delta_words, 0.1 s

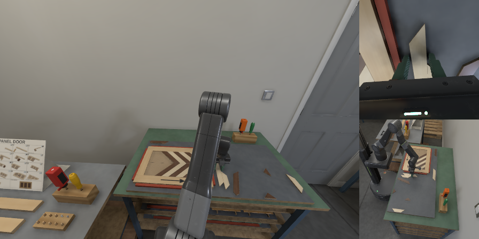R 262 684 567, 0 100 0, 100 0 -8, 39. Base. Camera 1517, 0 47 88, 100 0 0

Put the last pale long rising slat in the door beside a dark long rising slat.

R right 0 close 39 B500500500
